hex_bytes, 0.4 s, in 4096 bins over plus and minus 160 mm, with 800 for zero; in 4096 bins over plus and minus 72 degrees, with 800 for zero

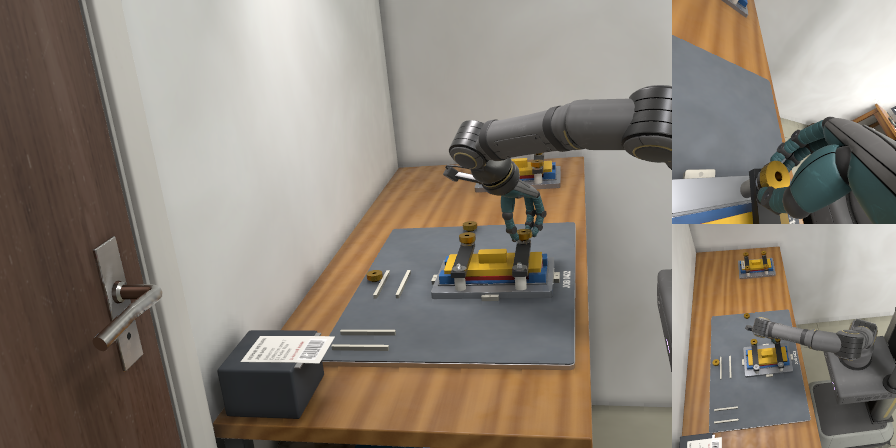R 267 502 1340, 1 100 1, 85 -1 52, 24, tips 13 20 104, 20 56 106, 6 57 106. Base. Camera 1338, -4 31 95, 99 14 0

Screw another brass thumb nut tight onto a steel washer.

8088017F68048035289DC8047CE8027FB83E8027F883E805800800800
